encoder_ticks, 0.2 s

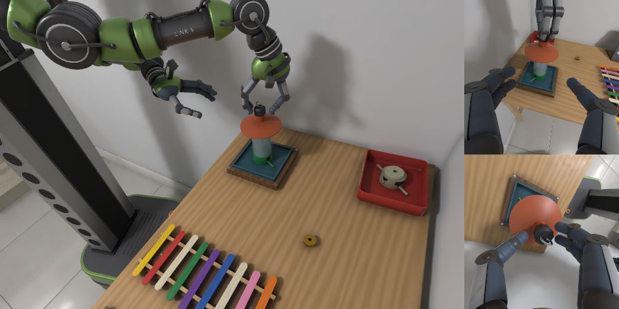R joints -24 46 47 -6 -67 -166, 679 47 210, -23 -5 -97, -95 -19 24, 42, tips 0 -30 145, 12 29 146, -12 28 146. L joints -15 -21 111 59 -37 41, 511 64 207, 91 -10 -41, -11 -99 1, 82, tips 0 50 145, 12 -49 147, -12 -49 146. Torso joints 758. Base. Camera 789 -534 606, -25 69 -68, 97 23 -13
1771,2567,2588,1978,1280,160,42,0,-30,145,12,29,146,-12,28,146,1872,1809,3312,2723,1622,2520,82,0,50,145,12,-49,147,-12,-49,146,758,0,0,2048

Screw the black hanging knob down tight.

1771,2567,2588,1978,1280,160,27,0,-19,145,12,18,146,-12,17,146,1872,1809,3312,2723,1622,2520,82,0,50,145,12,-49,147,-12,-49,146,758,0,0,2048
